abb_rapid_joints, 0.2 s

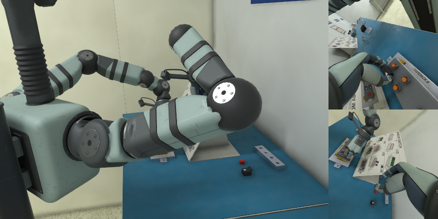R joints 154 69 72 127 80 -19 -46, 399 -263 232, 1 0 -100, 94 33 1, 8, tips 12 25 105, 13 54 105, 5 36 62, -8 34 55. L joints 116 -3 49 71 13 -64 -115, 449 -81 56, 0 0 -100, 72 69 0, 21, tips 13 -22 104, 20 -56 105, 5 -55 105, -8 -37 46. Torso joints 663. Base. Camera -273 -647 517, 74 57 -35, 59 -80 -6
T_ROB_R: MoveAbsJ [153.8,68.7,71.9,126.8,80.2,-18.7,-46.5], vmax, fine, tool0;
T_ROB_R: g_MoveTo 8.0;
T_ROB_R: Set_thumb [12.4,24.5,104.9];
T_ROB_R: Set_index [13.0,53.9,105.3];
T_ROB_R: Set_middle [5.1,36.4,61.9];
T_ROB_R: Set_ring [-8.2,33.8,55.1];
T_ROB_L: MoveAbsJ [115.6,-3.1,49.0,71.2,13.5,-63.8,-115.4], vmax, fine, tool0;
T_ROB_L: g_MoveTo 21.2;
T_ROB_L: Set_thumb [12.7,-21.7,104.3];
T_ROB_L: Set_index [19.7,-55.5,105.1];
T_ROB_L: Set_middle [4.8,-55.5,104.8];
T_ROB_L: Set_ring [-8.2,-36.5,46.4];
Set_torso [663.2];
Set_base [0.0,0.0,0.0];

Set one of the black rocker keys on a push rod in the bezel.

T_ROB_R: g_MoveTo 7.8;
T_ROB_R: Set_thumb [12.6,24.6,104.9];
T_ROB_R: Set_index [12.9,53.6,105.3];
T_ROB_R: Set_middle [5.1,36.5,62.1];
T_ROB_R: Set_ring [-8.2,33.7,54.9];
T_ROB_L: g_MoveTo 6.6;
T_ROB_L: Set_thumb [12.7,-27.7,103.3];
T_ROB_L: Set_index [19.7,-52.5,105.1];
T_ROB_L: Set_middle [4.7,-52.5,103.7];
T_ROB_L: Set_ring [-8.2,-36.5,46.3];
Set_base [0.0,0.1,0.0];
